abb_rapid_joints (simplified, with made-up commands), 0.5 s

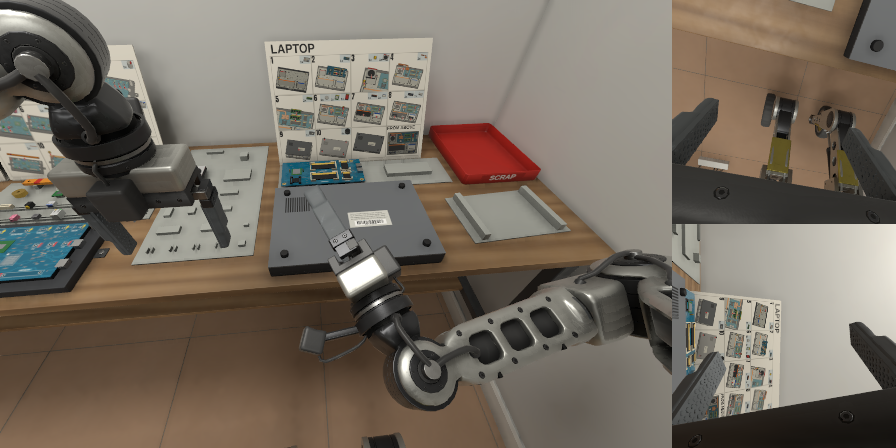R joints 51 36 -102 135 -58 -81 -17, 381 -22 182, 91 37 20, -30 24 93, 110. L joints 97 50 -83 121 -80 98 -109, 364 175 182, 0 0 -100, 0 -100 0, 110. Torso joints 367. Base. Head -6 46. Camera 120 -8 442, 69 -7 -72, -10 -100 0
T_ROB_R: MoveAbsJ [51.3,36.1,-102.4,135.3,-58.5,-81.4,-16.8], v10, fine, tool0;
T_ROB_R: g_MoveTo 110.0;
T_ROB_L: MoveAbsJ [96.7,50.4,-83.2,120.7,-80.2,98.0,-108.7], v10, fine, tool0;
T_ROB_L: g_MoveTo 110.0;
Set_torso [367.3];
Set_base [0.0,0.0,0.0];
Set_head [-5.6,45.8];

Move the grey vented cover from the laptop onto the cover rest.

T_ROB_R: MoveAbsJ [45.4,34.5,-103.8,137.0,-57.4,-100.3,-7.2], v150, fine, tool0;
T_ROB_L: MoveAbsJ [96.8,50.3,-83.2,120.7,-80.0,98.1,-108.6], v10, fine, tool0;
Set_torso [366.3];
Set_head [-5.5,45.7];
